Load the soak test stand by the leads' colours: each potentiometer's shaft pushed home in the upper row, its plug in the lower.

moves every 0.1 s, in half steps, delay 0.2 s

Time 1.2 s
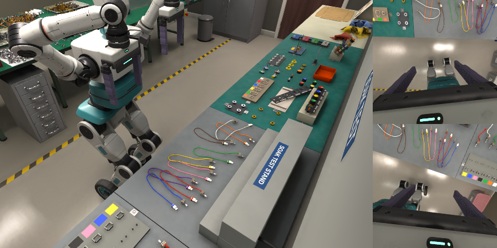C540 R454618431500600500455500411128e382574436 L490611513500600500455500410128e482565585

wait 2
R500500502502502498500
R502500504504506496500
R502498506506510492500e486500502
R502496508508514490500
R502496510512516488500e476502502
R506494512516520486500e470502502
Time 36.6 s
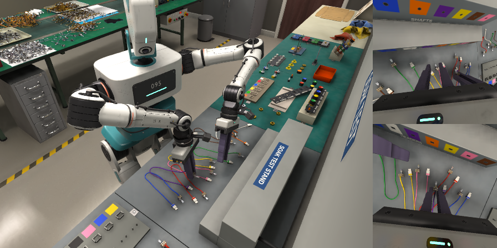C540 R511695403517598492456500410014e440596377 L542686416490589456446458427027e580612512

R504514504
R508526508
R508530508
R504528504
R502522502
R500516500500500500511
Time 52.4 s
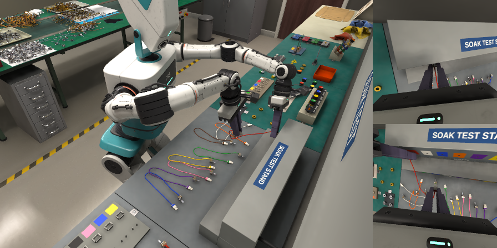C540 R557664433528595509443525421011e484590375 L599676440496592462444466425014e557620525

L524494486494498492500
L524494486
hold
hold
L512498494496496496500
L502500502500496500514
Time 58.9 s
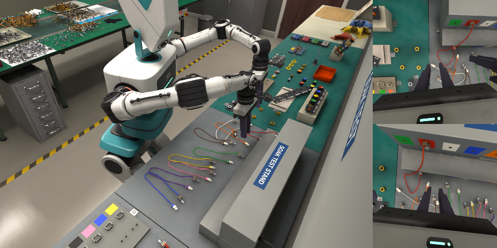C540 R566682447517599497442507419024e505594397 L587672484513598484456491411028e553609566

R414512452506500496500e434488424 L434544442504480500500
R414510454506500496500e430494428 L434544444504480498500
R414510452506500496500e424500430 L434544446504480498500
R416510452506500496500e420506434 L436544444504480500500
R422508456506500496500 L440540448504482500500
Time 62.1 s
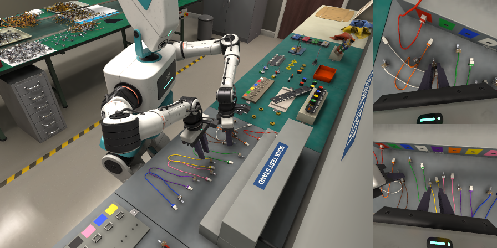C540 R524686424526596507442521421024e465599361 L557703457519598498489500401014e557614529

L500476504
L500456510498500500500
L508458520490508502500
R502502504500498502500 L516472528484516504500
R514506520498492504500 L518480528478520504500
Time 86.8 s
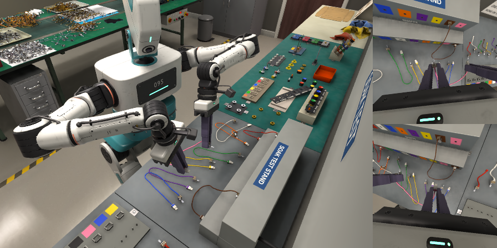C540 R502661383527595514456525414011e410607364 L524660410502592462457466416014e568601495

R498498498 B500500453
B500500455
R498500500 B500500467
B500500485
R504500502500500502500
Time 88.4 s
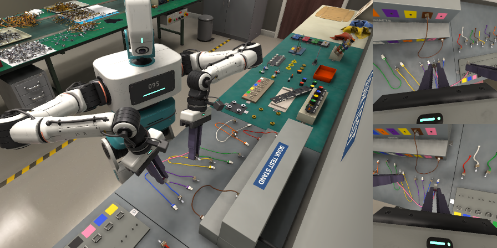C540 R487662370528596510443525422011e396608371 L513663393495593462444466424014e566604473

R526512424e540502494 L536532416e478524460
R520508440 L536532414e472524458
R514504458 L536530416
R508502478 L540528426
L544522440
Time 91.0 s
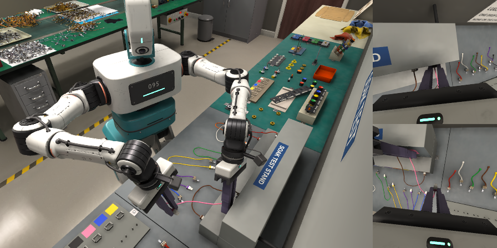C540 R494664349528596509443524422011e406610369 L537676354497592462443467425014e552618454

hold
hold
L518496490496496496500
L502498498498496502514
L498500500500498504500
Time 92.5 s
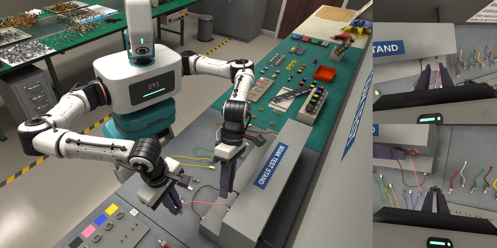C540 R500671353522597504442516420011e412610369 L536664368498593464444469423028e561610463

R552560550484500514500 L514494610512500494500
R552560554488498510500e576502516 L514494608512500494500
R552560556e568508516 L514492606512500494500
R550550552 L512492598512500496500
R546542546 L510494588510500496500
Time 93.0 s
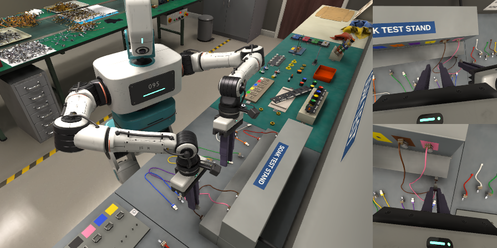C540 R514688367511599492441500419011e433610372 L540662398504596473442480421028e572605482

R538532528 L508496568508500496500
R530520508 L506496546508500498500e506490526
R516510500500500500500 L502498524
hold
hold
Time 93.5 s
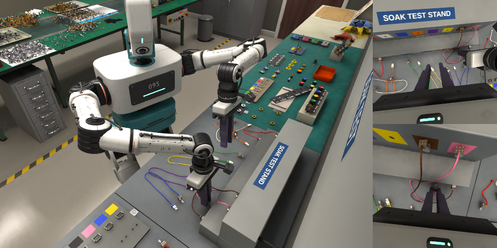C540 R524695374511599492441500419011e443615375 L542660414506597479442486420028e576603492

R500500498
hold
hold
hold
R502498498
R506498496500502500500
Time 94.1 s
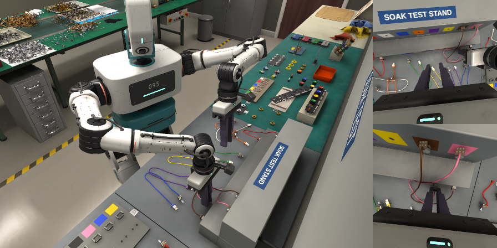C540 R524695374511599492441500419011e443615375 L542660414506598479442487420028e576603492

R508500496
R508500496
R510498492498500498500
R516498484496500494500
R528496474494500490500
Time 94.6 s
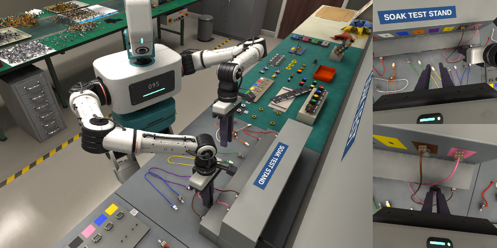C540 R525695373510599492441500420011e444615376 L542660414506598479442487420028e576603492

R534494466492500488500
R530494470
R530494468
hold
R530494468490502488500
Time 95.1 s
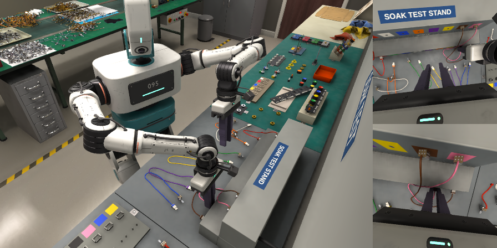C540 R526695372511599492441500419011e445616376 L542660414506598479442487420028e576603492

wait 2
R514496484494502494500
R500500500498502498513
R496500502500500498500e492488498
Re496494498
L500500502
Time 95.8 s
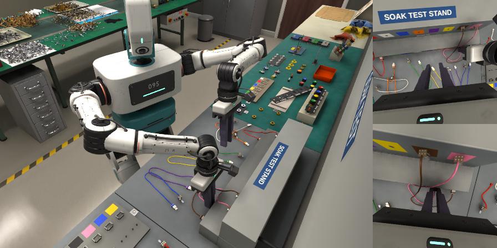C540 R526695372511599492441500419011e445615376 L543660414506598479442487420028e576603492

R500498500 L500504502500500500493
R498480502 L492520508502494498500
R492458506 L484538516502488496500
R482442514 L476556524504480494500
R470440524502500498500e466462496 L470568532506476494500
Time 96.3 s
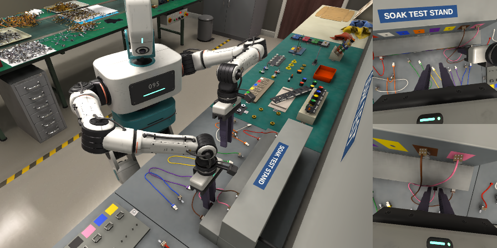C540 R525692373512599492441500419024e443613375 L541663415508598480444488418028e576603492

R452468540508500492500e438472484 L468578536508474494500
R438498554516500488500 L466580536508472494500
R436514552518500486500 L468572532508474494500e486510460
R444518546514500486500 L472564528506478496500e486510464
R458516538512500490500 L480550522504482498500
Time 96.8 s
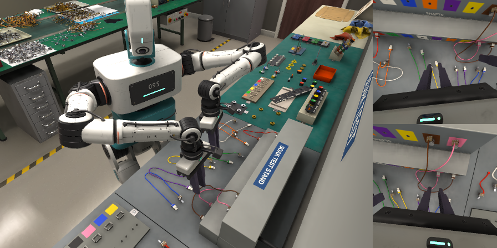C540 R513684383519598499441510420024e425609371 L533683424518598489465496406021e573607483

R472512526510500494500 L486534516504488498500
R486506514 L492518508
R494502504
hold
hold
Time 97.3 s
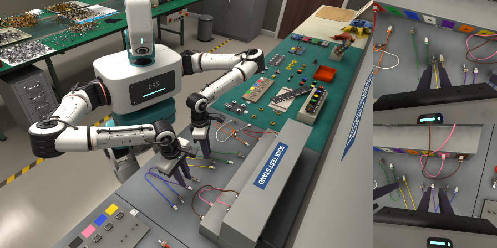C540 R505687390526596507442521421024e415612369 L529693429521598495476500403021e571609478

hold
L504512500500500502500
L508526500502500506500
L508530500
L506526500
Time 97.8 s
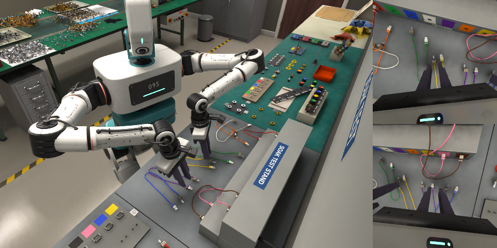C540 R505687390526596507442521421024e415612368 L529695429520598495476500403021e572611478

L504522500
L504520498
L504516498
L502512500
L500506500
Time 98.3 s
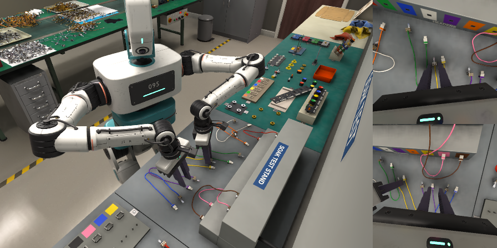C540 R505687390526596507442521421024e415612368 L531702428518598496476500403021e573615478

L500502500
L500500500500500500479
hold
hold
hold
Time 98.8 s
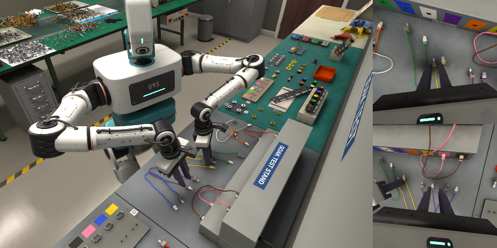C540 R505687390526596507442521421024e415612368 L531703428518598496476500403019e573615478

L500496500
L498478504
L498460508498502500500
L506460516492506502500
R502500504500498500500 L516470526486510504500e526486566
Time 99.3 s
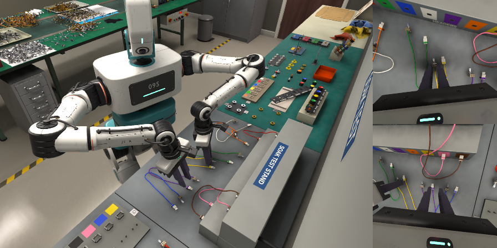C540 R505687390526596507442521421024e415612368 L531700429518598496476500403014e574613480

R514504520498492502500 L518480526480514508500e534494590
R528510536494486504500 L516486524476516510500
R542514552492478508500 L516490522474518510500
R550516566490472510500 L518492520476518510500
R554518572488470508500e602492534 L524492510476518512500
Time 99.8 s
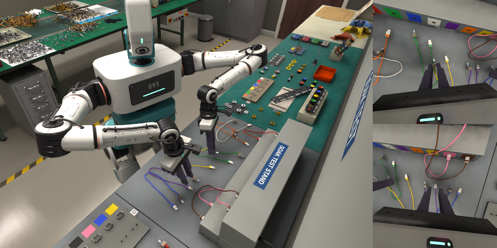C540 R509688396523597506448517416024e425611370 L534693435510597476465481408014e582614505

R554518572488470506500e596492540 L532492500476518514500
R552516568490472506500e590498544 L534494504476516514500
R546516562490474506500 L530494516476516514500
R536512548492480504500 L520492528478518514500
R526508534494486502500 L510492532480516514500
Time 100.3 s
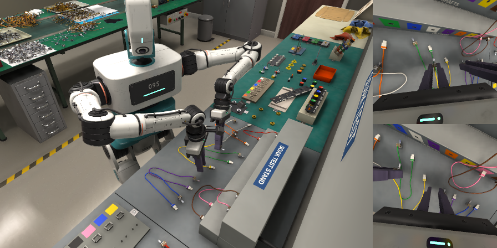C540 R524693415514599501473504404024e452610381 L542691438493588454454456423014e581625539

R514504516496492500500 L504494518488510508500
L502498506496504502500
hold
hold
hold
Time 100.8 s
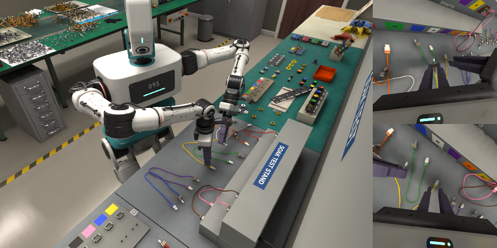C540 R528695421512599498482500402024e457611385 L544689443481581444452443434014e575629553

R502504500500514498500
R504510500500528498500
R504512502500530500500
R504510502500530500500
R504512500500530500500e508494510
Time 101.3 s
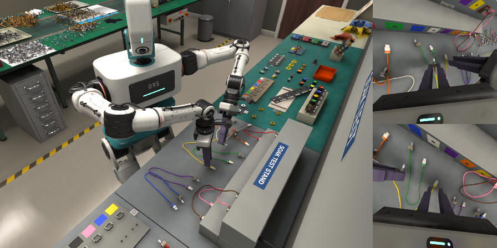C540 R529696421513599496469500405024e459611386 L544689443481581445452443434014e575629553

R504516500500526498500
R504520500500514498500
R502524498500504500500
R504522498
R502518500
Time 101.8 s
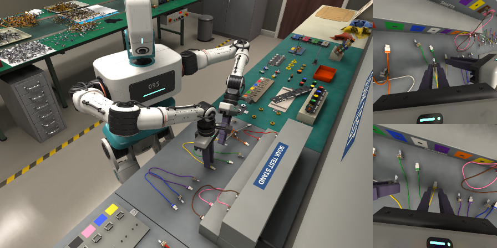C540 R530701421512599493450500414024e461612388 L544689443481581445451443434014e575629553

hold
R500502500
R500500500500500500476
hold
hold
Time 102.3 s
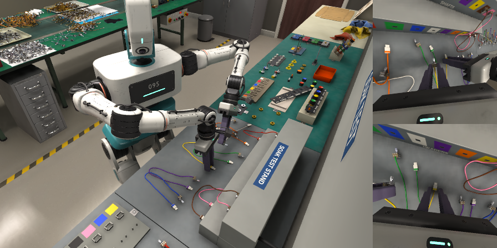C540 R530704421512599493450500414024e462614388 L544689443481581445451443434014e575629553

hold
hold
hold
R500496500
R498474502
R492450506 L500496500
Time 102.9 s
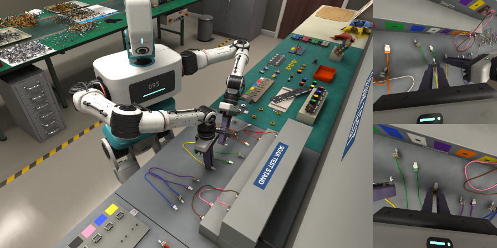C540 R530703421512599493450500414011e461614388 L544689443481581445452443434014e575629553

R484426512502502498500 L502478502504500498500
R478410514504502498500e470450494 L504456504508500494500
R474402510506502496500e460448490 L496434506514500490500
R470406498508504496500e448456482 L488422504518500488500
R468430462508504496500 L484434476518500486500
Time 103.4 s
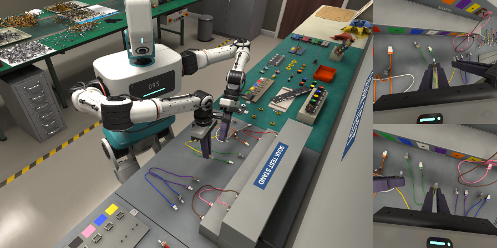C540 R526682424515599496449504414011e454602386 L545680444485585449449449430014e577626550

R470456426508504494500 L486452442518500486500
R472476404508504494500 L498466418518500486500e514424358
R474486398506504496500 L510474406518500486500
R474488400506504496500 L514482402516500486500
R474486400506504494500e434516474 L512490402516500486500
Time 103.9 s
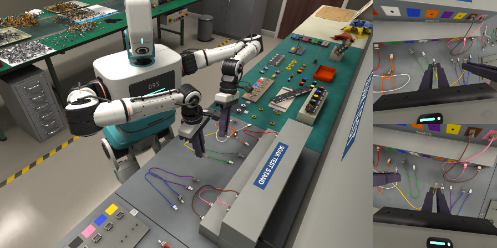C540 R517670404520598502446513417011e434602375 L543667428497594466444470423014e581608516

R474486398506504494500e438514480 L504504402516500484500
R474486400506504494500 L498520402516500484500
R476490404506504496500 L496530402516500486500
R478490414504504496500 L498534404514500486500
R482492434502504496500 L510534414510502488500e442514408
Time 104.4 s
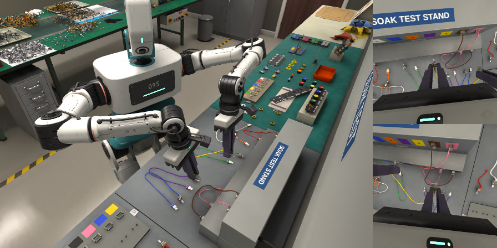C540 R510666376525596508444522420011e418608370 L544669400509598483442492419014e570602480

R488492454502502496500 L522530426506502492500e452520432
R496496478 L532522448e474520460
R500500494 L536512468
L524506486
R500500502 L508502496
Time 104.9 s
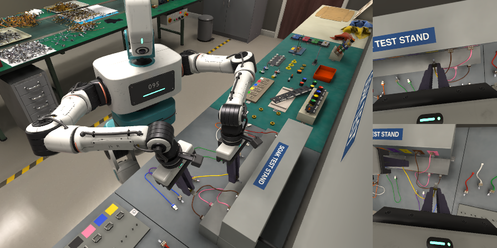C540 R507665365528595510443525421011e414610369 L549675383515598489441500419014e559606463

hold
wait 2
L504502498
L508502494
L510502494
L510500494
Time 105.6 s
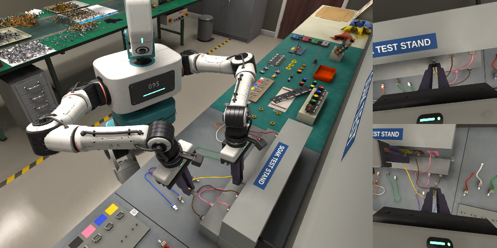C540 R507665366528596510443525421011e415610369 L551676382515598489441500419014e559607462

L510500492
L512500492
L516500488498500498500
L520498486498500496500
L526498484496500494500
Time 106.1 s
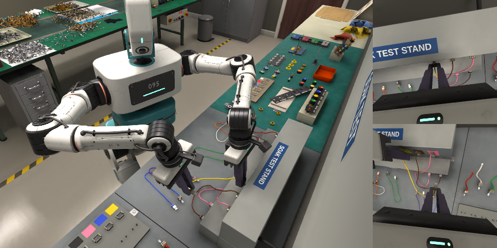C540 R507665366528596510443525421011e415610369 L553676380515598489441500419014e558608461

L534496478492500490500
L530496482
L530496482
L530496482492498492500
hold
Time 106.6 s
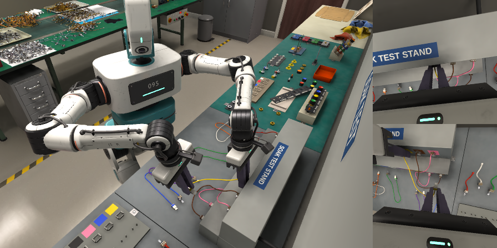C540 R507664366528595510443525421011e414610369 L555676379517598489440501420014e557609460

hold
L514498492496498498500
L502500500498498502514
L500500502500498502500
L500500500
L500500500500500500500
hold
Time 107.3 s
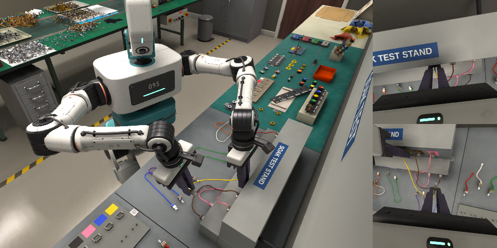C540 R507665366528596510443525421011e415610369 L555676379516598489441501419014e558609460

hold
L498496500
L494476504
R502502502 L492456512e498472512
R514508514496500504500 L490448536498500502500e518462536
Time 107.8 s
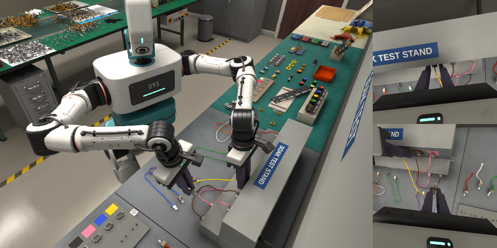C540 R507665366528596510443525421011e415610369 L555675379516598489441501419028e558608461

R532518528492500508500 L490454566496500504500e540462562
R550526540488500510500 L494468588494500506500
R558532548488500510500e578486520 L494482598494500506500
R562536554486500512500 L494488600496500508500
R564538556486500512500 L494490600496500508500
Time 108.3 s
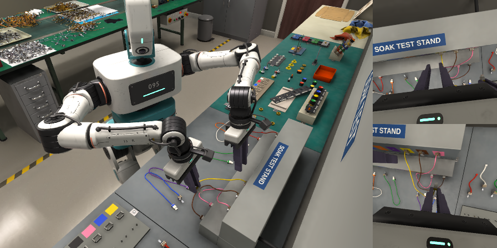C540 R516669373522598504442516420011e428608372 L552664395513598485441495420028e569600480

R562546552488500512500 L496490596496500508500
R556556546490500508500 L496492586496500506500
R538574532494500504500e554524524 L496494566498500504500
R518588514 L496496546498500504500
R498590494 L498498522
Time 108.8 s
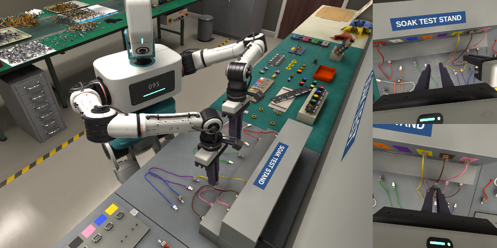C540 R532683387511599493441500419011e451611381 L551661421508597479441487420028e578601504

R486578480 L500500506
R484532480
R488488490
R500470506
R508476518
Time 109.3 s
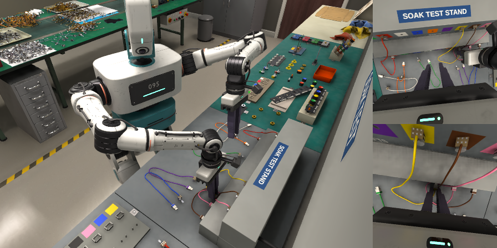C540 R531700384511599493441501419011e450618378 L551660425506597478441486420028e579602507

R508486514
R504494506
hold
hold
hold
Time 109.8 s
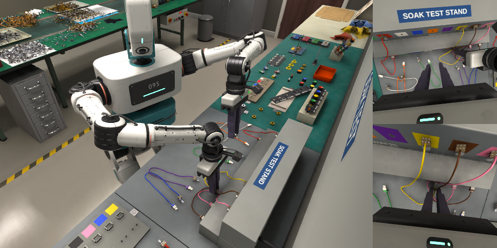C540 R532695387511599492441500419011e451616379 L551660425506598479441486420028e579602507

R502510494
R502520488e500504500
R494528482
R488526480
R490510486
R496488496
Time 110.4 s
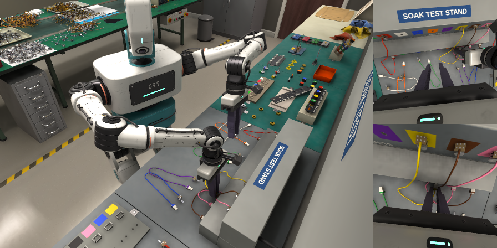C540 R531700384511599493441500419011e450618378 L551660425506597479441486420028e579602507

R506478510
R512476520
R512482518
R508488512
R506494504
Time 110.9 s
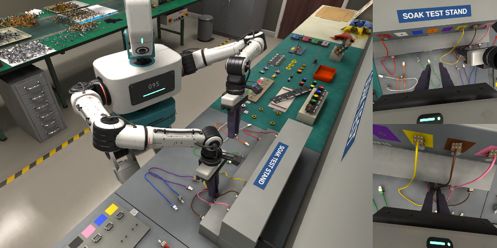C540 R532696385511599492441500419011e451616379 L551660425506598479441486420028e579602507

R506498500498500500500
R506500498
R506500494
R510498488500500498500
R516496482498502494500
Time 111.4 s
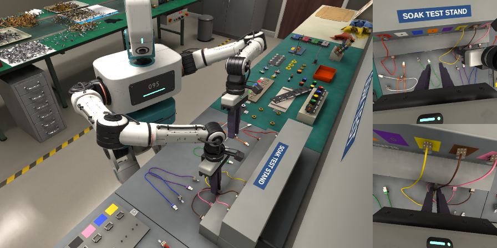C540 R533695386511599492441499419011e453616381 L551660425506598479441486420028e579602507

R528496472494502490500
R538494462490500488500
R532494466490500488500 L502502500
R532492466
hold
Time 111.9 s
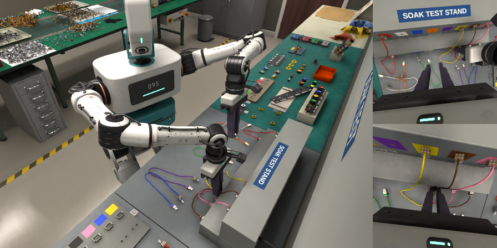C540 R535695385511599492442500419011e454617381 L550660425506597478441486420028e579602507

hold
hold
R514496484494502492500e494488498
R500500498498502498513e492488498
R496500502500502500500
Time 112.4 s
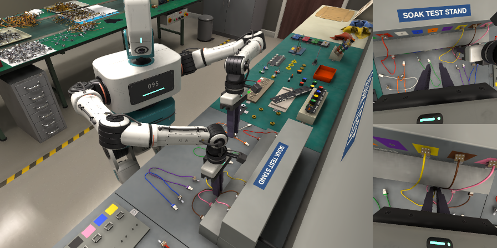C540 R535695385511599492442500419011e454617381 L550660426506597478441486420028e579602507

hold
hold
R500500500
hold
R500496500 L502502502500500500496
